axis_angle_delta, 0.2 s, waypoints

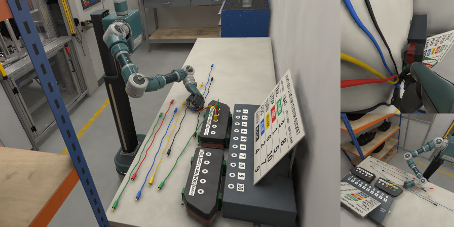R 501 -305 8, -23 -71 -66, 95 -32 1, 0, tips 18 37 105, 19 60 109, 7 44 64, -10 41 58, -21 41 52. Base. Camera 776 -1452 788, -27 79 -55, 96 27 -10

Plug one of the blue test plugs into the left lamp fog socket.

position: 0.0 0.0 1.8; rotation: -0.60 0.76 0.23 0.2; thumb: 0.1 1.2 -0.7; index: 0.2 -1.7 -1.1; middle: 0.0 0.0 -0.1; ring: 0.0 0.1 -0.1; little: 0.0 0.0 0.0
base: 0.0 0.0 0.0
